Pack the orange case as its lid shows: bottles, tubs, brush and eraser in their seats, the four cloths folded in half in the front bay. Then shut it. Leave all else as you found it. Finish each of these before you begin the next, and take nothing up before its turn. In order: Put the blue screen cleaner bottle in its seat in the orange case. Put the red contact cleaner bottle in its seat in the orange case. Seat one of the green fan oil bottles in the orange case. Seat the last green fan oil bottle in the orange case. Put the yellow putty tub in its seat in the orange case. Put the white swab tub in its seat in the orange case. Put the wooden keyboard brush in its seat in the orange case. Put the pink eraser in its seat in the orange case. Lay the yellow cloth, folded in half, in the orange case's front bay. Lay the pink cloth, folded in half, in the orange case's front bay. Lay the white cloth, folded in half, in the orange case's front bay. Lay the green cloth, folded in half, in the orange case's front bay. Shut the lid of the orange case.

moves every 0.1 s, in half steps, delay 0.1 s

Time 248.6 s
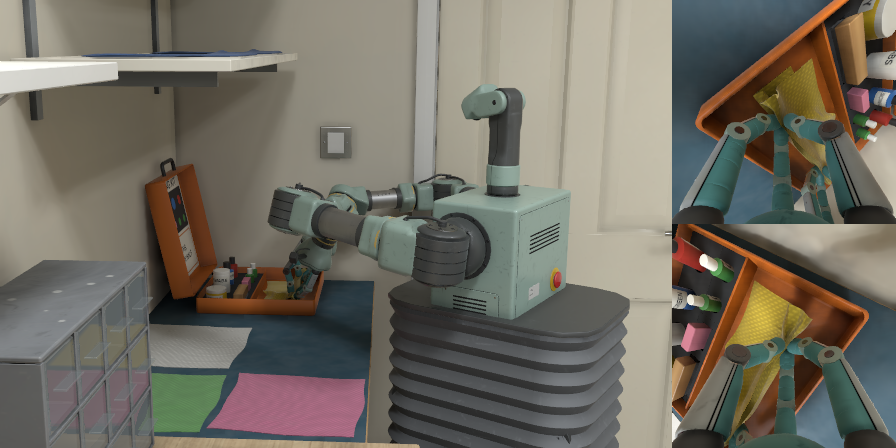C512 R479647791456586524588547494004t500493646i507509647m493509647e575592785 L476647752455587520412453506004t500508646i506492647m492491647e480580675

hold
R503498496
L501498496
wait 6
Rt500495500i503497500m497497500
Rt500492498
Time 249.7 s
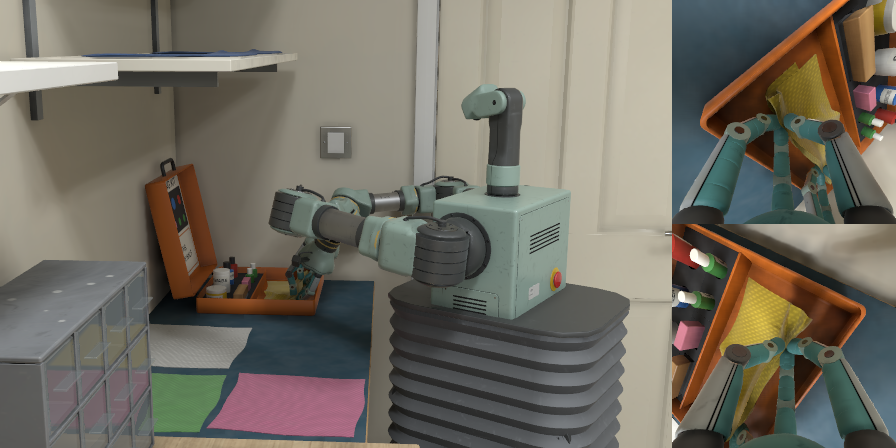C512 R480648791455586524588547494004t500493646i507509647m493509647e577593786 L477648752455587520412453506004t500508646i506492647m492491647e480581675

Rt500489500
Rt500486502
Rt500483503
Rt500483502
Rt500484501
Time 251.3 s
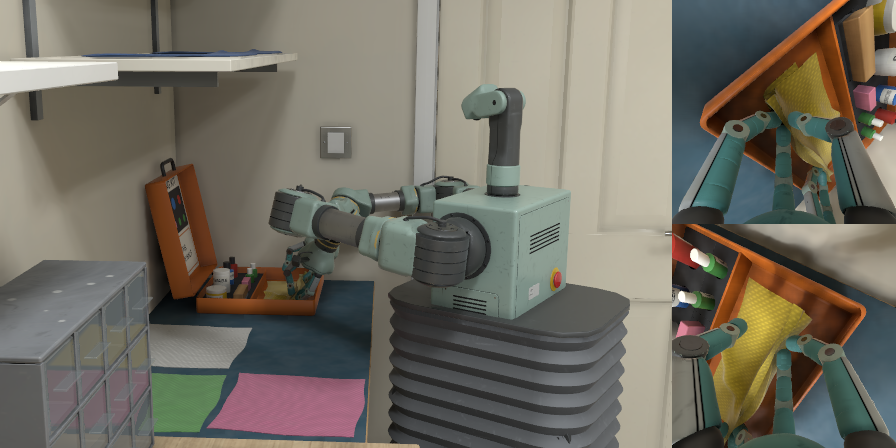C512 R480648791455586524588547494035t500446647i510506647m490506647e577593786 L477648752455587520412453506009t500515645i509494647m491494646e480581675

Lt500516502
Lt500516501
Lt500516500
Lt500516499
Lt500515498
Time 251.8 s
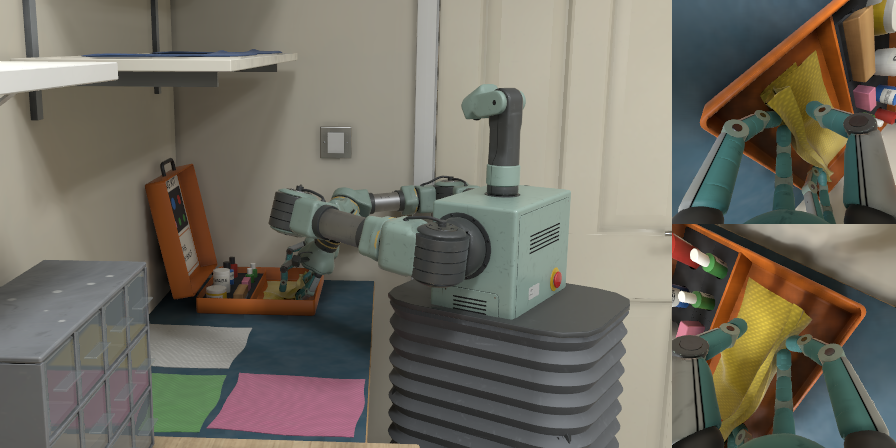C512 R480648791455586524588547494035t500446647i510506647m490506647e577593786 L477648752455587520412453506026t500540648i510494647m490494646e480581675

hold
Lt500505499
hold
hold
R503492496 L503492496
R505484495500500498500 L507486495
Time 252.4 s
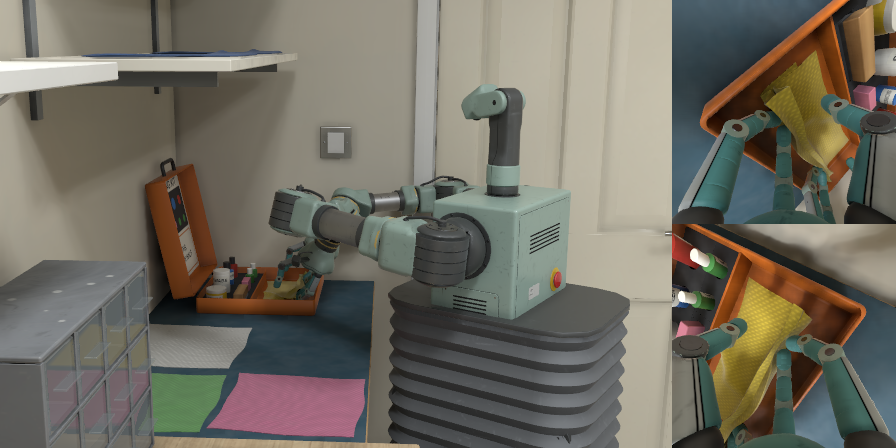C512 R480648791455586524588547494035t500446647i510506647m490506647e577593786 L477648752455587520412453506036t500554646i510494647m490494646e480581675

R509474494501500496500 L512474492500498498500
R514464492501500494500 L514464490501498494500
R514456490500500490500 L514456490500500490500
R510450490500500488500 L510450490500500488500
R504448487499500484500 L504448489499500484500
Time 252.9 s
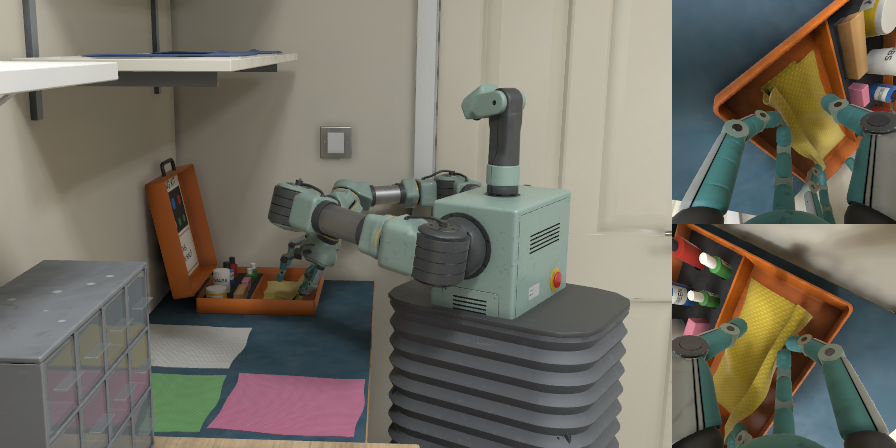C512 R483642790459588524590543494035t500446647i510506647m490506647e576588786 L480642750459589520410457506036t500554646i510494647m490494646e479577673

R498446487499500482500 L500446488499500482500
R494444489500500480500 L494446489500500480500
R490446488500500478500 L492446488500500478500
R490446488498500477500 L492448488500500478500
R490450488498500477500 L492450488500500478500
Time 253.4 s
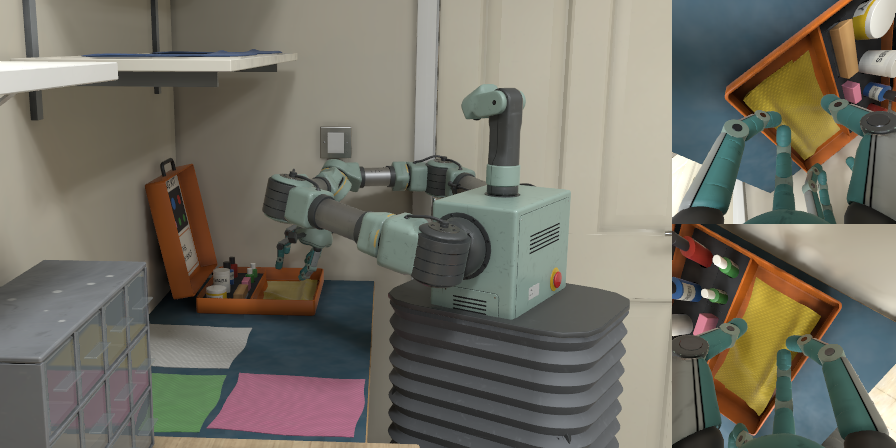C512 R482632788471593523595531494035t500446647i510506647m490506647e570580783 L479633749470593520405469506036t500555646i510494647m490494646e477573670

R492458490499500482500 L494460491499500482500
R493468493500500488500 L495470493498500487500
hold
R501490496501500496500 L499490496
hold
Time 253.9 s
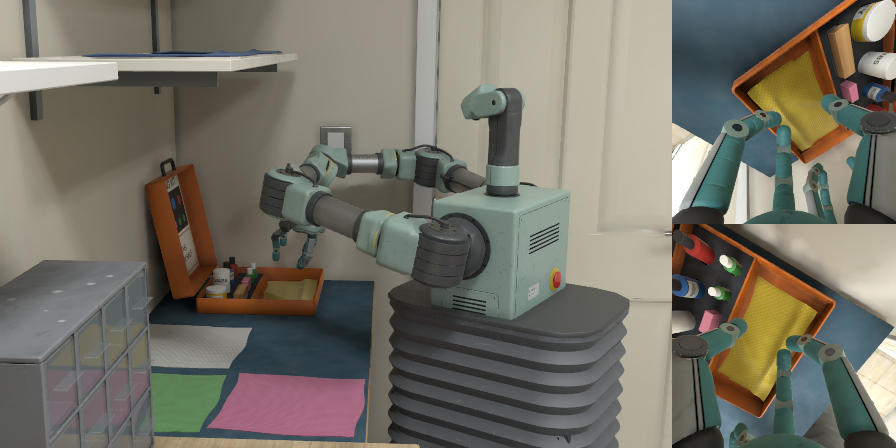C512 R480626787480596522597521494035t500446647i510506647m490506647e563572778 L478626748480596519403478506036t500555646i510494647m490494646e476570668

hold
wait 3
R498502500 L498504498
R496510501 L496510501
R491524506498500502500 L489522504
R486534510 L484534509
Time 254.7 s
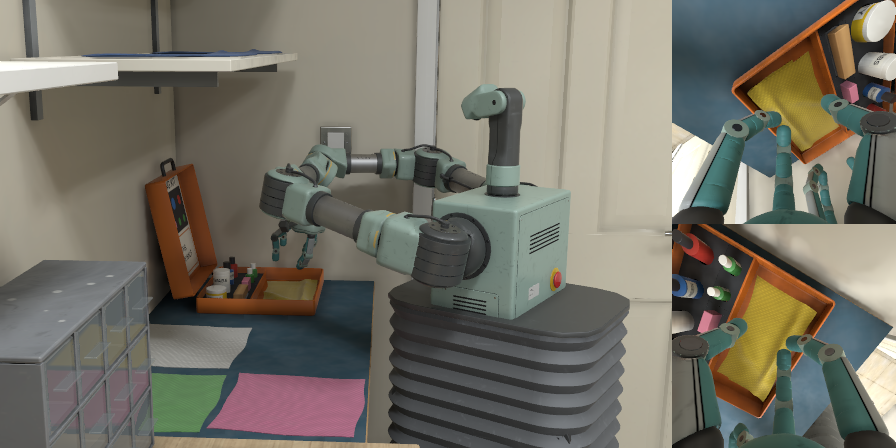C512 R480627788481596522598521494035t500446647i510506647m490506647e562572777 L478627748480596518403478506036t500555646i510494647m490494646e476570668

R482542511498500502500 L480542511498498500500
R478546512498500502500 L479548515498498502500
R478550512498500502500 L479550515
R478550512 L479550513498500502500
R482552511498498502500 L478550510
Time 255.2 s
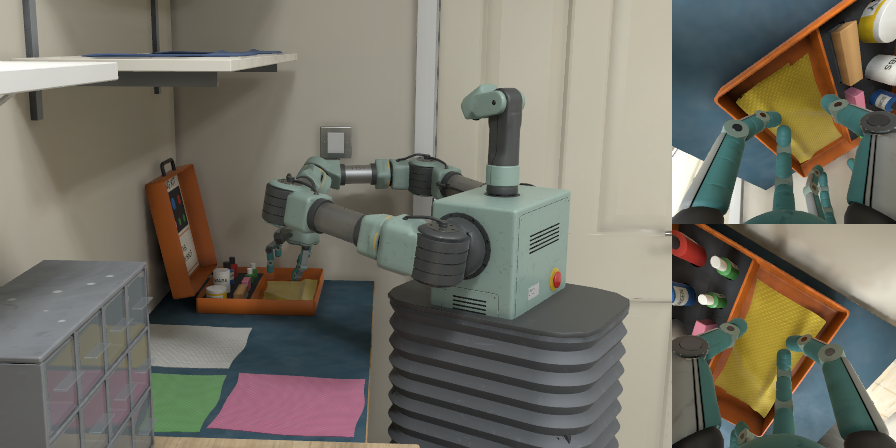C512 R476637791480596520597521493035t500446647i510506647m490506647e558580776 L474637751479596517403478506036t500555646i510494647m490494646e477578671

R482552509 L480552509498500502500
R487552506 L484550507
R487548504500500502500 L489548504
R494538501 L492538501
R496526499 L494528497
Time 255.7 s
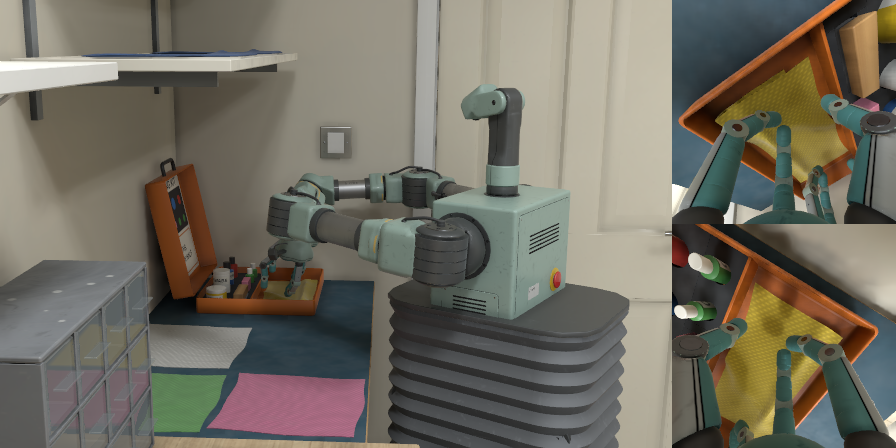C512 R472647793480596519597522494035t500446647i510506647m490506647e555586774 L470646753479597515403478506036t500555646i510494647m490494646e479583674

R499514496 L499514496
hold
R501500496 L501500496
hold
hold
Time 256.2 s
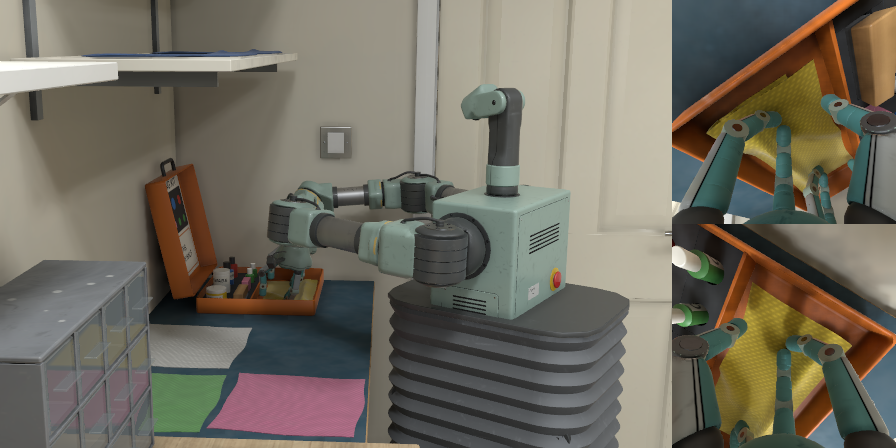C512 R472651793479596519597523494035t500446647i510506647m490506647e554588773 L469651753479596516403478506036t500555646i510494647m490494646e479586674

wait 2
R503498496 L500500498
R500500498
R500502498 L500502498
R500504498 L500502498
L500504498
R500502498
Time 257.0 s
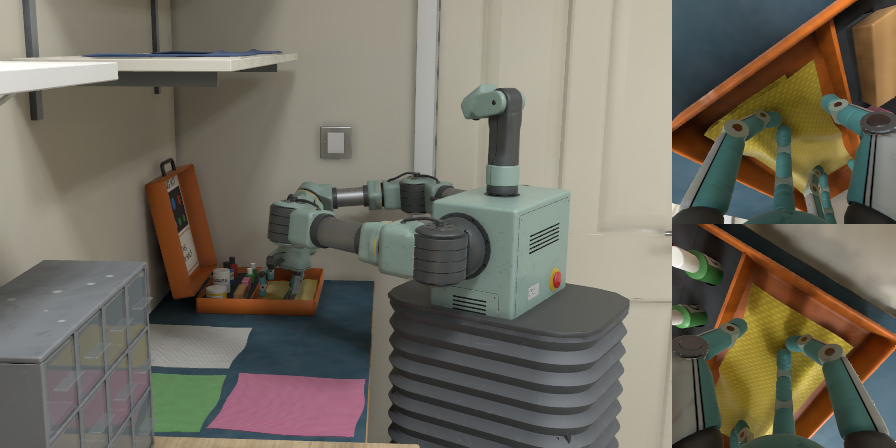C512 R471651793479596519597522494035t500446647i510506647m490506647e554589773 L469651754479596516403478506036t500555646i510494647m490494646e479587674

R500502498 L499504496
hold
hold
L500502498
hold
hold
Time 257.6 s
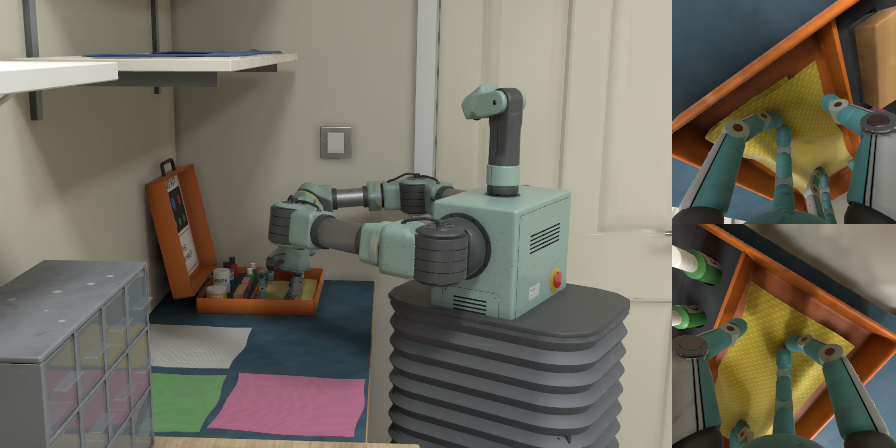C512 R471652793479596519597523494034t500446647i510506647m492505646e554589773 L469652754479596516403478506034t500555646i508495646m490494646e479587674

R504500499
R507502497 L505500497
R511502498 L509502497
R513502498m498502501 L513502496
R514502499 L513502496
R514502499 L515502497i502498501
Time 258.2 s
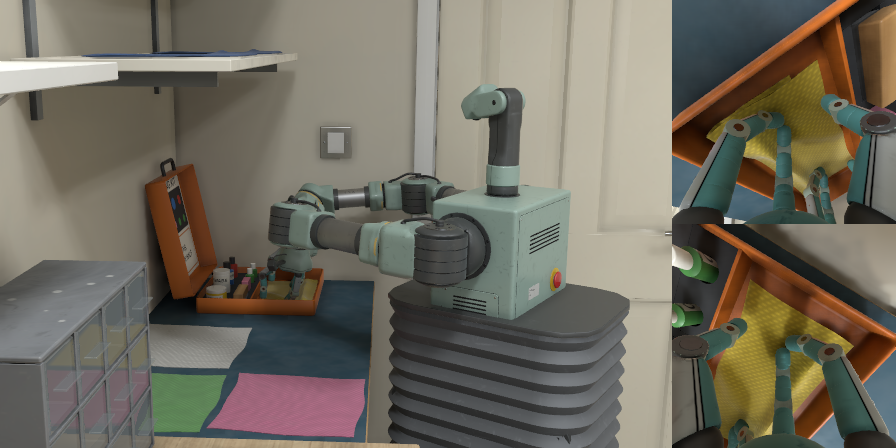C512 R472652793479596519597523494033t500446647i510505647m492503645e555589774 L470652754479596516403477506034t500555646i508496645m490495646e479587674

R514502499 L513502496
R514502499 L513504496
R513504498 L513504496
R513504498 L515504497
R514504499 L515504497
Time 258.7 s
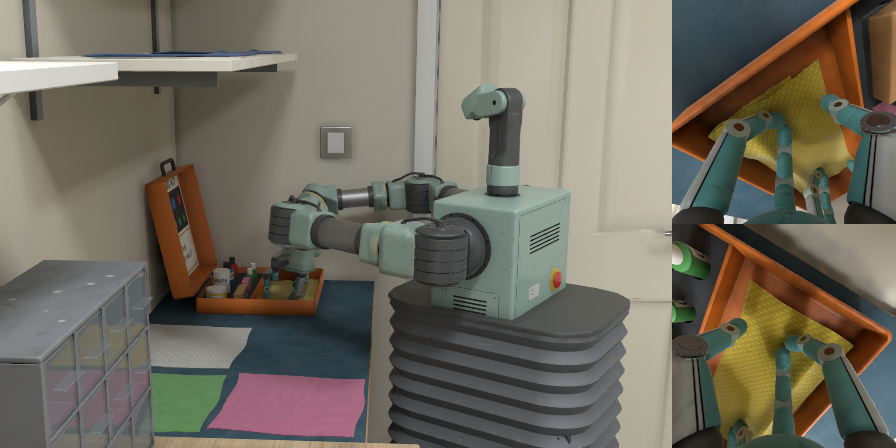C512 R474652793479596519597523494033t500446647i510504647m492503645e557589776 L472652754478596516403477506033t500555646i508497645m490496646e479587674

R515504497 L515504497
R514504499 L513504496
hold
hold
hold
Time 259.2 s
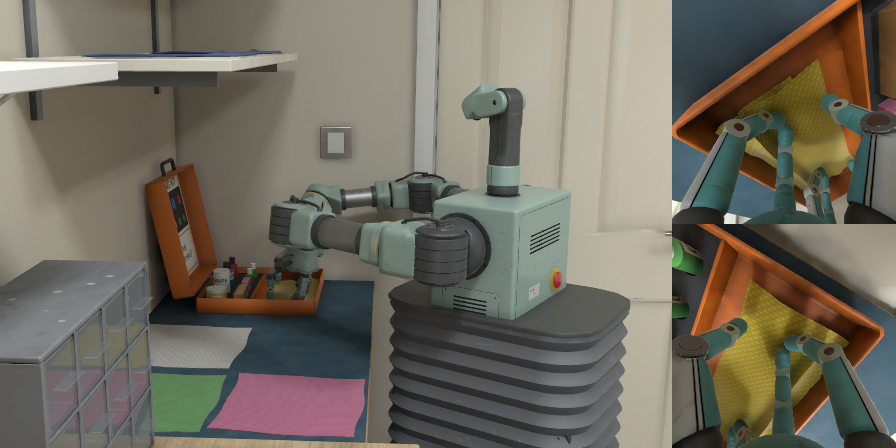C512 R476652793479596519597523494032t500446647i509504646m492502645e559589777 L474652753478596516403477506033t500555646i508498644m490496646e479587674

hold
hold
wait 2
R500500498498500498500 L500500498498500498500
R498494498497500493500 L498494498497500493500
R494488497496500489500 L494486497496500489500
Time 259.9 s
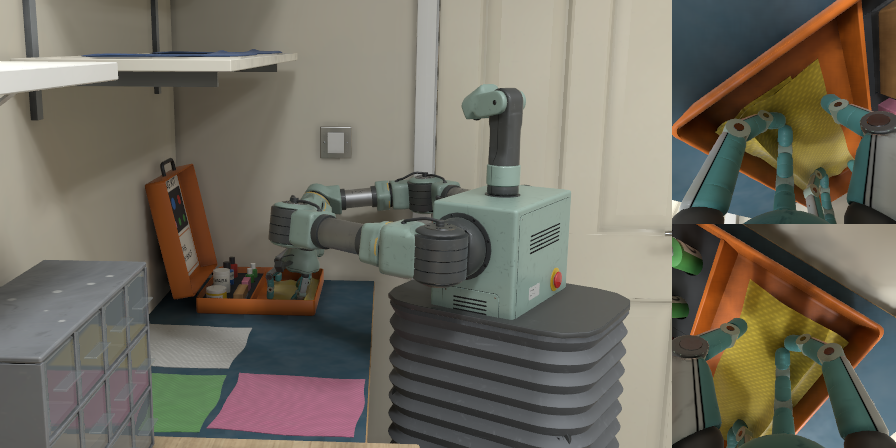C512 R476652793479596519597523494032t500446647i509504646m492502645e559589777 L474652753479596516403477506033t500555646i508498644m490496646e479587674

R491480496494500487500 L491478496496500487500
R489476494494500487500i501501500 L489474496496500487500
R491476494495500491500 L491476494498500489500
hold
R501490496
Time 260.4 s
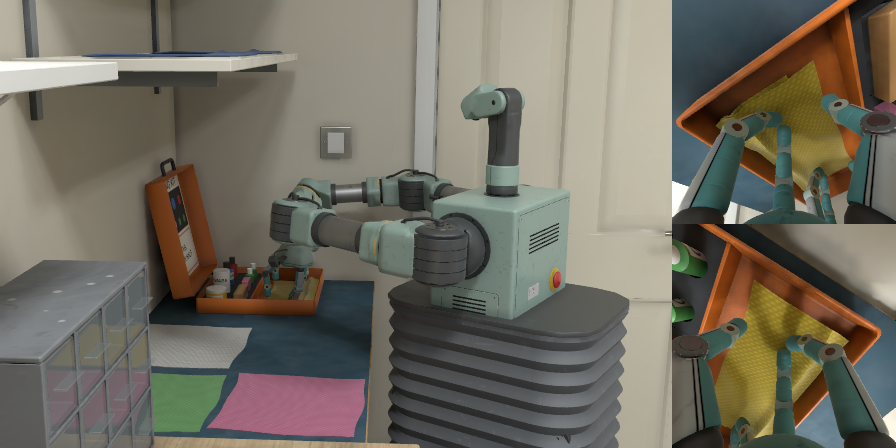C512 R475650793487598515599515493036t500446647i510506647m490506647e553586772 L472649753486598513401485506035t500555646i510495646m490495646e480586675

hold
hold
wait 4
L501498496
R503498496500500498500
hold
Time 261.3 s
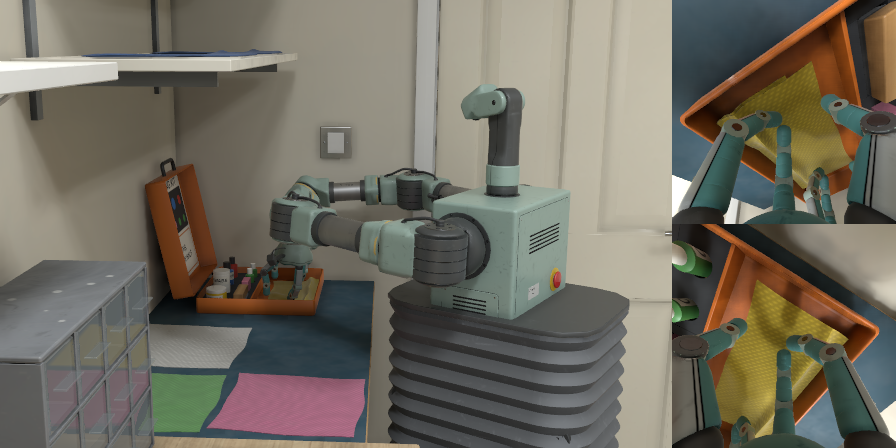C512 R474649793487598515599514493036t500446647i510506647m490506647e552586771 L472649753487598513401487506035t500555646i510495646m490495646e480585675

hold
R503496496
R505496497
R507496495 L503496494 B501498502
R513496494 L507496493500502500500 B503496505
R519498493500504500500 L514498492500504500500 B505493508
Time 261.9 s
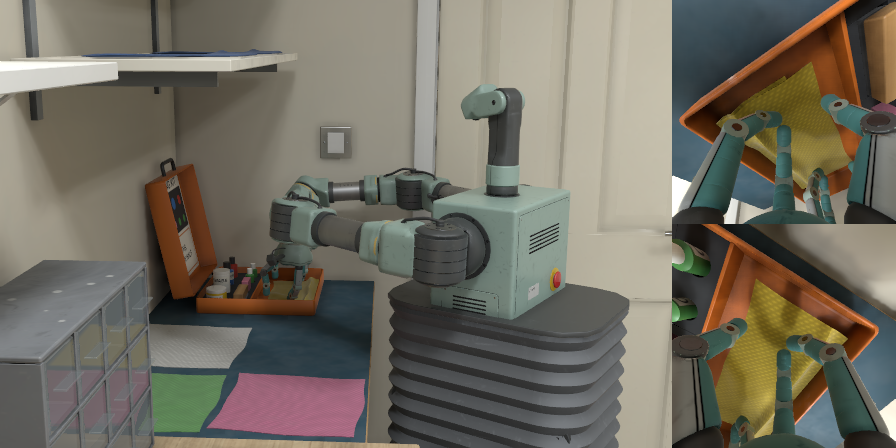C512 R474649793488598515599513493036t500446647i510506647m490506647e551586772 L472649753487598513401487506035t500555646i510495646m490495646e479585675

R525498494 L518498493500506500500 B506491510
R530498493500506500500 L522498492500506500500 B507489512
R532496491500506500500 L524496492500506500500 B507489513
R533496488500506500500 L524496490500506500500 B507489513
R531496487500506500500 L520498489500506500500 B506490512
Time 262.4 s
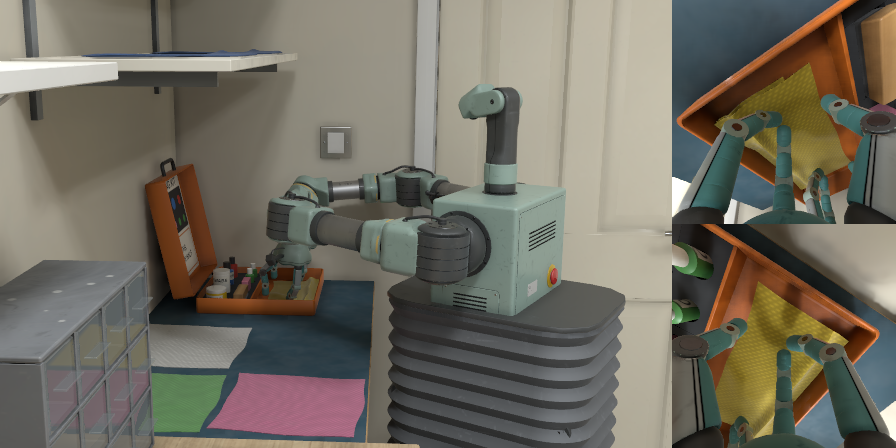C512 R474649793488598515599513494036t500446647i510506647m490506647e552585780 L471649754487598513401487506035t500555646i510495646m490495646e478585675

R524496488500506500500 L516498489 B505492509
R518496491 L512498492500504500500 B504495506
R511496494 L507496493
hold
L503496494
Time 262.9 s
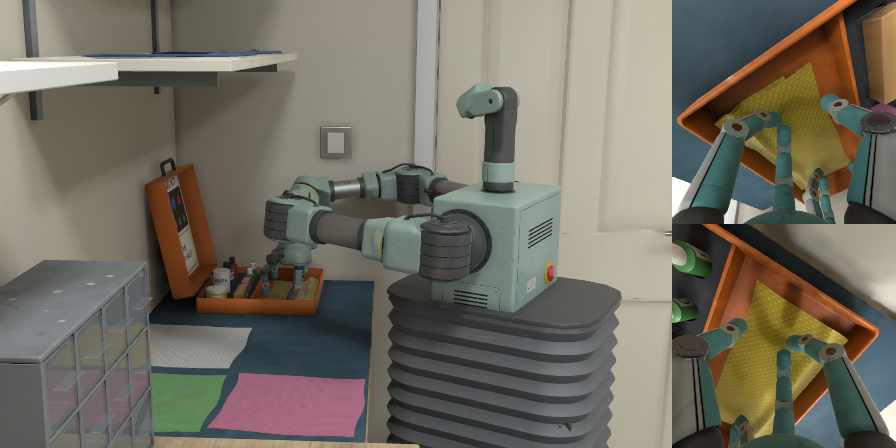C512 R474649793488598514599513493036t500446647i510506647m490506647e552584786 L471649754487598512401486506035t500555646i510495646m490495646e476585675

R503496496
hold
hold
hold
hold
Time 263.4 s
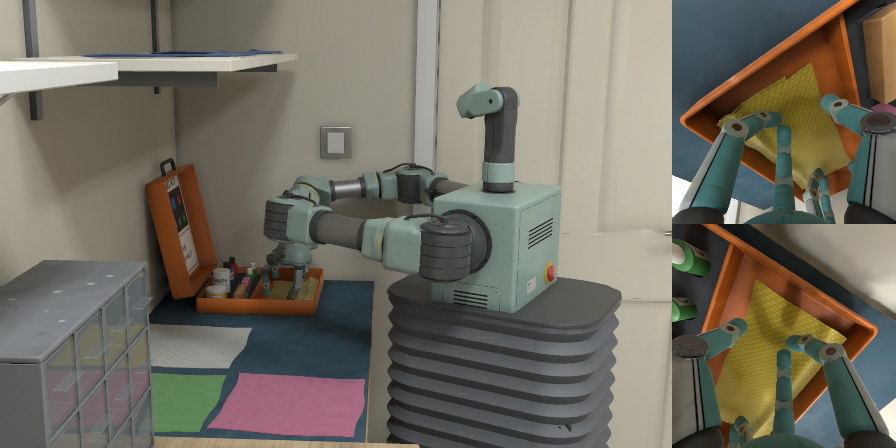C512 R475649793488598514599513493036t500446647i510506647m490506647e552585786 L472649753487598513401487506035t500555646i510495646m490495646e477585675

hold
Rt500515500
hold
hold
hold
hold
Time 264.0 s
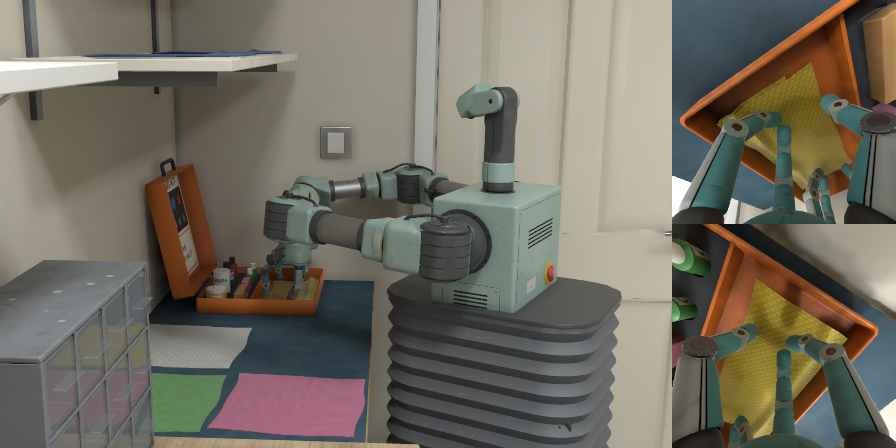C512 R475649793488598514599513493027t500459647i510506647m490506647e552585786 L472649753487598513401487506035t500555646i510495646m490495646e477585675

hold
hold
hold
hold
Lt500485500
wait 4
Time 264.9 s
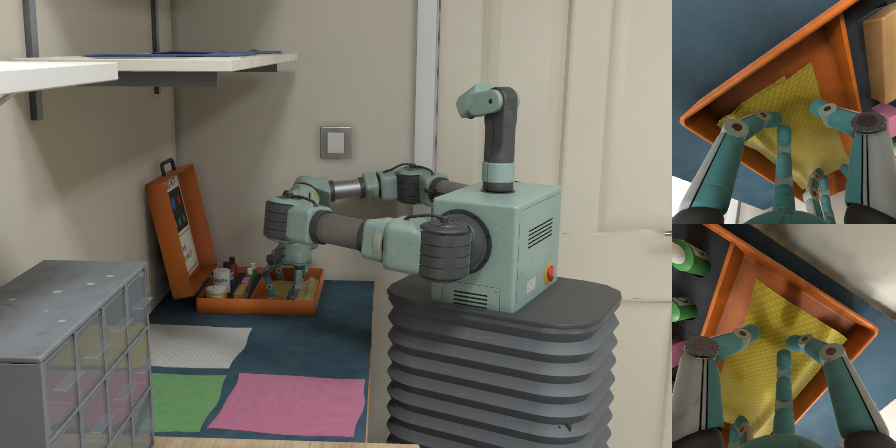C512 R475649793488598514599513493026t500460647i510506647m490506647e552585786 L472649753487598513401487506026t500541647i510495646m490495646e477585675

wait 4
R498498498499500496500 L498498498499500496500
R492500499497500491500 L492500497497500491500
R484502499497500483500 L486502498497500483500
R478502498496500479500 L480502498496500479500
R478500496496500479500 L480502498496500479500
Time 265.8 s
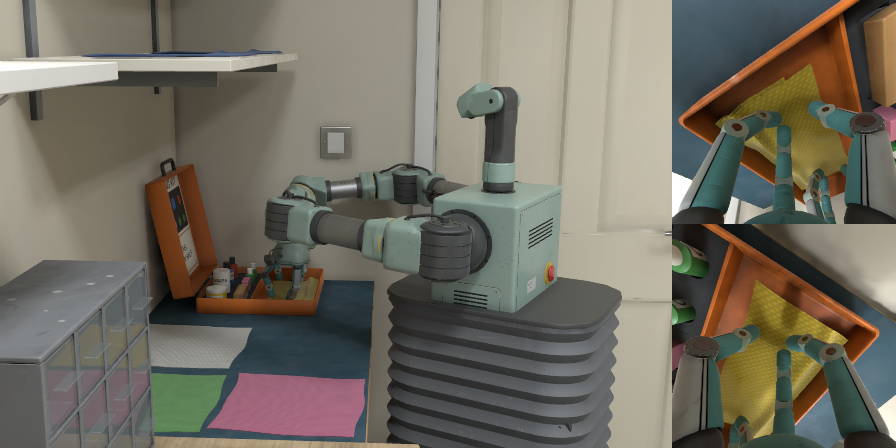C512 R474649793492599513599509493026t500460647i510506647m490506647e549584783 L471649753491599511401491507025t500540646i510495646m490494646e477585676

R485500495495500485500 L484502499497500483500
R492498497497500491500 L494500499498500489500
L498498498
hold
hold
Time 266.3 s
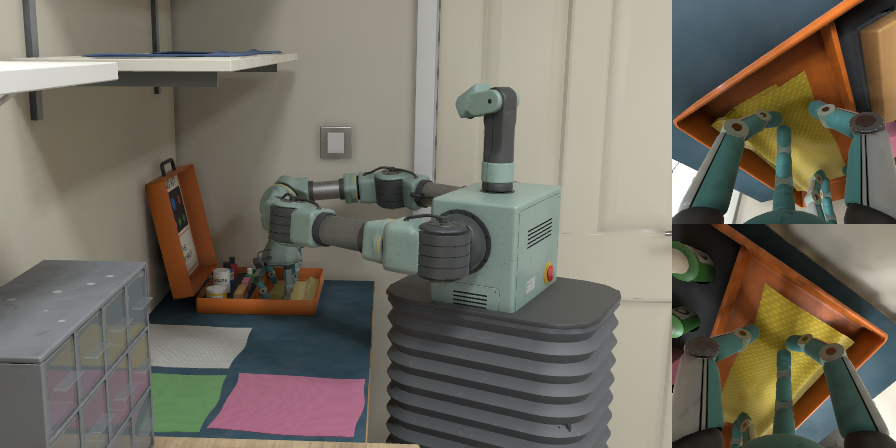C512 R470650793502599510600498493026t500460647i510506647m490506647e539585774 L468650754503600509400502507025t500540646i510495646m490494646e479587679

hold
hold
R505500497501500496500 L505500497500500498500
R507502495499500494500 L507502497501500494500
R509504495 L507506497
R507506497 L505508497
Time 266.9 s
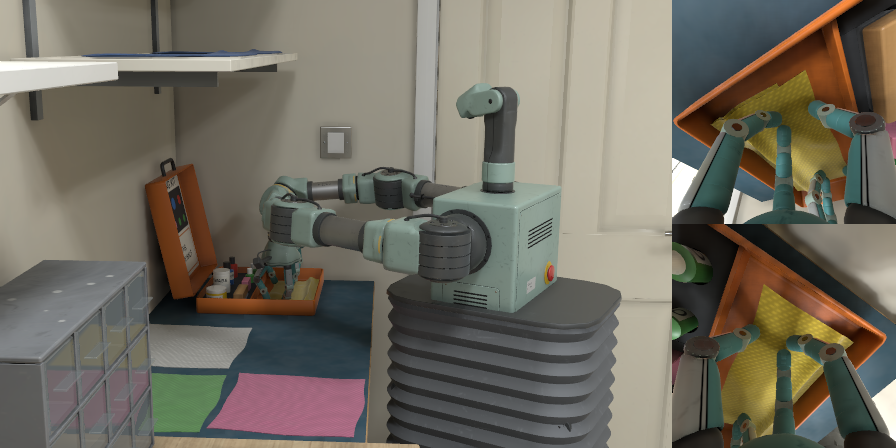C512 R470650793504599510600497493026t500460647i510506647m490506647e538585772 L468650754504600509400503507025t500540646i510495646m490494646e479587679

R507506497 L505508497
R505508497 L503508496
R505508497 L503508496
R505508497 L503508496
hold
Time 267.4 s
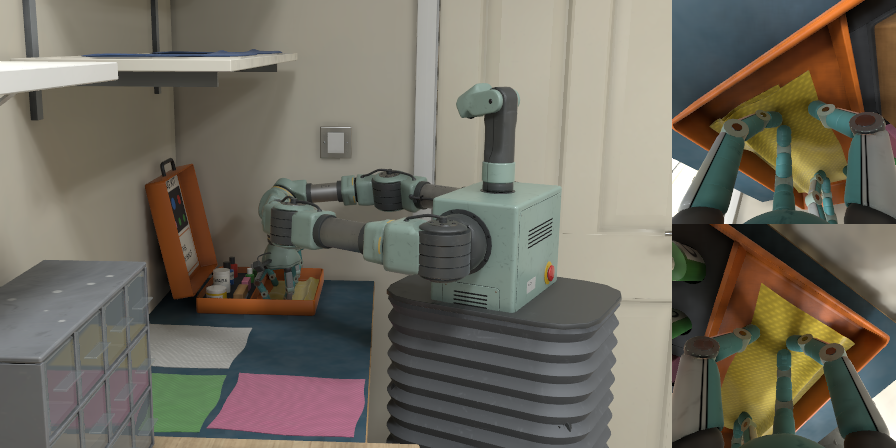C512 R471652793505599510600496493026t500461647i510506647m490506647e537586772 L469652754505599509400504507025t500540646i510495646m490494646e479589679

hold
R504508499
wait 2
Rt500510500i495497499m504497499
Rt500508504
Rt500511502
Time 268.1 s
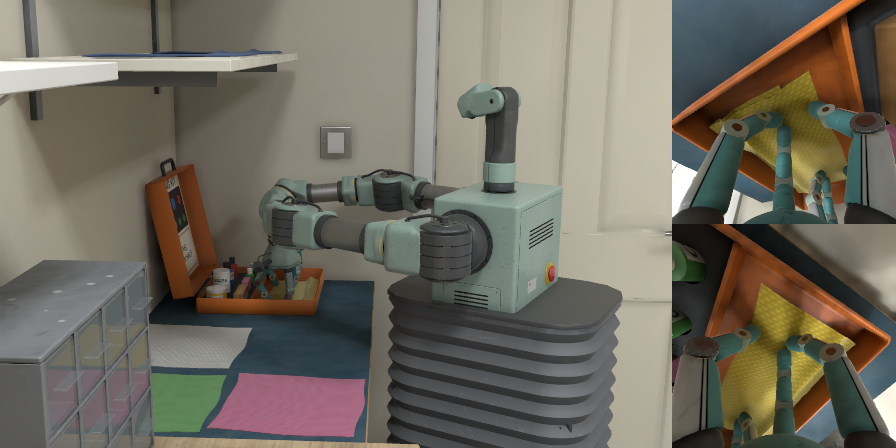C512 R471652793504599510600496493024t500462647i510505647m491505646e537586772 L469652754504599509400504507025t500539646i509495646m490494646e480589679

Rt500513500
Rt500517497
Rt500517497
Rt500516496
Rt500516495
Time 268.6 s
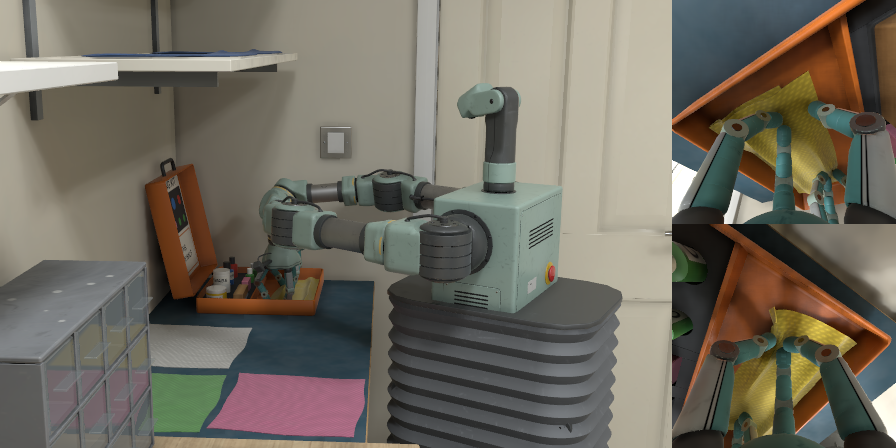C512 R471652793504599510600496493004t500485646i507503646m494504645e537586772 L469652754504599509400504507025t500539646i509495646m490494646e480589679

Rt500516494
hold
hold
hold
Lt500492501i497502500m504502499
Lt500493504
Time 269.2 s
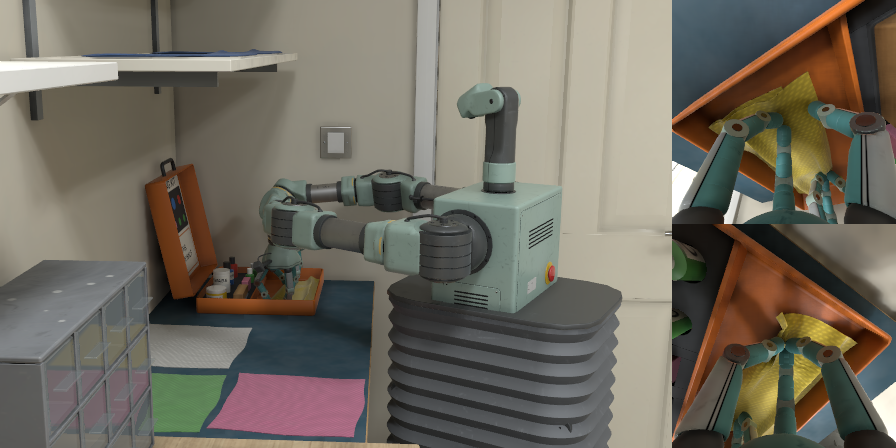C512 R471652793505599510600496493001t500492646i507507647m495507646e537586771 L469652754504599509400504507024t500539646i509495646m490494646e480589679

Lt500490502i497502500m504502499
Lt500489502
Lt500489501
Lt500489500
Lt500489500
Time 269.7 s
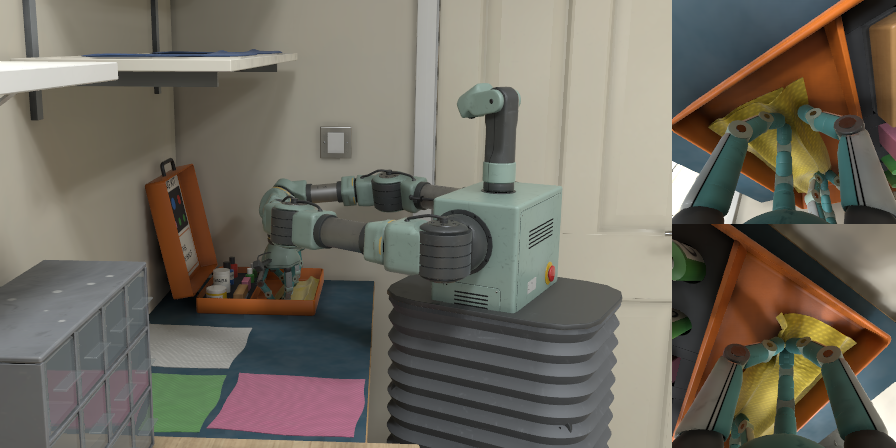C512 R471652793505599510600496493001t500492646i507507647m495507646e537586771 L468652754504599510400503507011t500525649i507497646m493496646e480588679

Lt500487498
Lt500486497
Lt500484494
L505506497t500481491
Lt500482490
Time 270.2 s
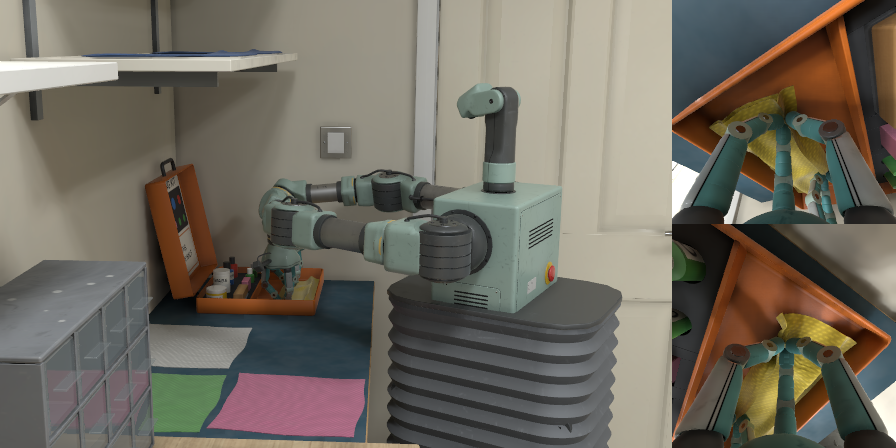C512 R471652793505599510600496493001t500492646i507507647m495507646e537586771 L468652754504599509400504507002t500510647i506494646m494495646e480589679

Lt500483491
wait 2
R507504497 L505502497498500500500
R507500497500500500500 L505500497
R507494497502500502500 L505494497498500502500
R509488497 L505486495
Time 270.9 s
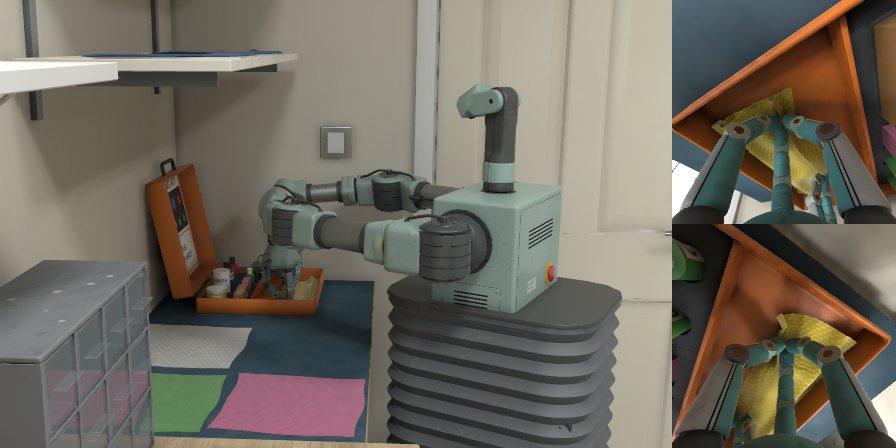C512 R471652793505599510600496493001t500492646i507507647m495507646e537586772 L469652754505600509400504507002t500507647i506492646m493492646e480588679

R509482497501500504500 L505480495499498504500
R509476497 L503474494499498504500
R507474495501498504500 L503474494499500504500
R507474495501500504500 L503474494499500504500
R505480495 L503478494
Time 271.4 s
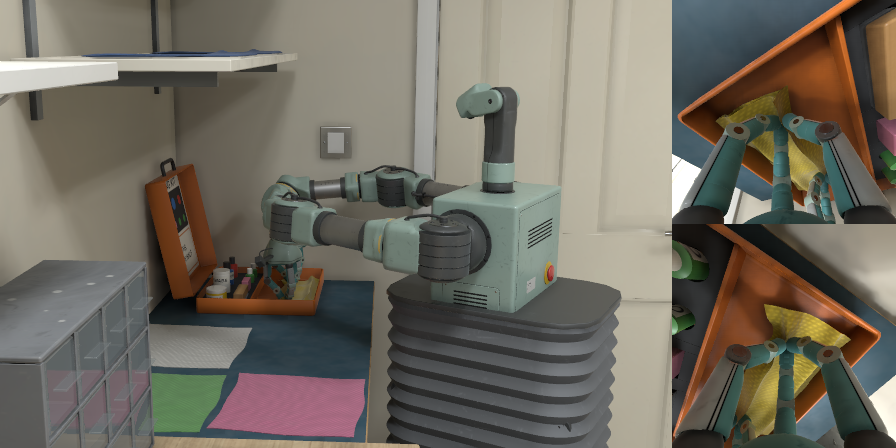C512 R472649793502599511600498494001t500494645i507507647m494508647e541583776 L469648754503600508400502506003t500507647i506491647m493492647e480585679

R503484496500500502500 L503484494
L503490496500500502500
hold
hold
hold
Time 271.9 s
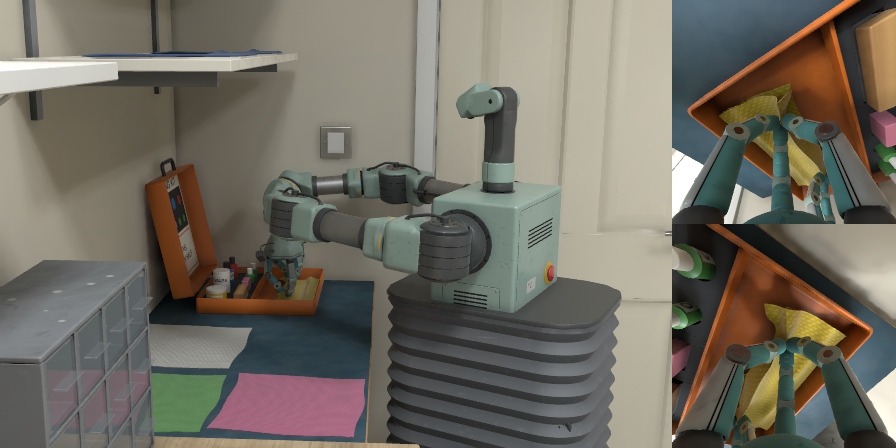C512 R472647793501599511600499494001t500494645i507507647m494508647e541582776 L469646753501600507400501506003t500506646i506490647m493491647e480584679

hold
hold
hold
hold
hold
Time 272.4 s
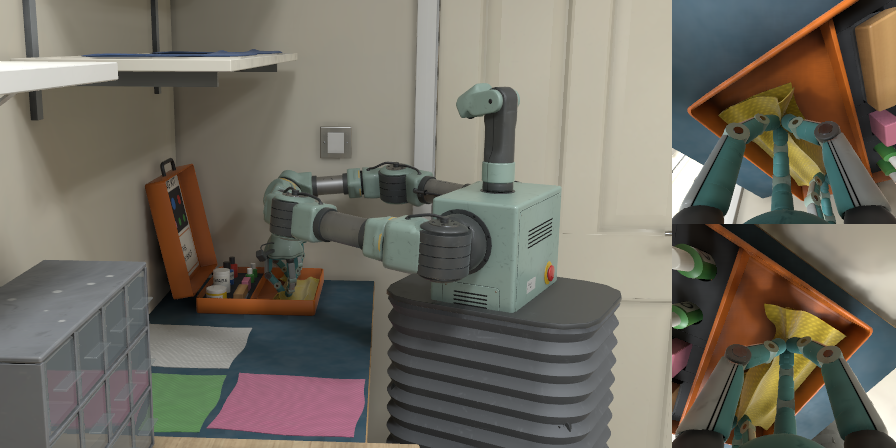C512 R472647793501599511600499494001t500494645i507507647m494508647e541582776 L469646754501600507400501506003t500505646i507490647m493491647e480584679

hold
R505492497500500502500 L503494494502500500500
R505486495501500504500 L503488494502500502500
R505478495501500506500 L503478494503500505500
R507470495503500507500 L505470495503500507500
R507464495503500509500 L505464495503500509500
R507462495503500509500 L505462493503500509500
